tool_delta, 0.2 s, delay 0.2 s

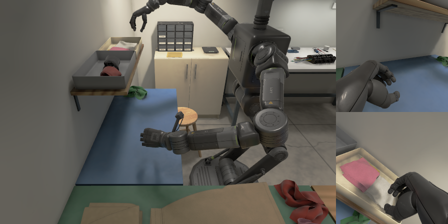R -182 272 1332, -18 98 -1, -98 -18 -5, 25, tips 15 27 124, 21 67 126, 4 67 125, -13 67 122, -27 69 109. L -69 607 734, -7 68 73, 97 20 -10, 23, tips 15 -28 124, 21 -66 125, 4 -66 125, -13 -67 121, -28 -68 109. Base. Camera 1538, 0 55 84, 100 0 0

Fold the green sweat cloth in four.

R501477505503501497502t500498500i500501500m500502500r500503500l500502500 L499499500500500500500t500500500i500500500m500500500r500501500l500500500 B500500500
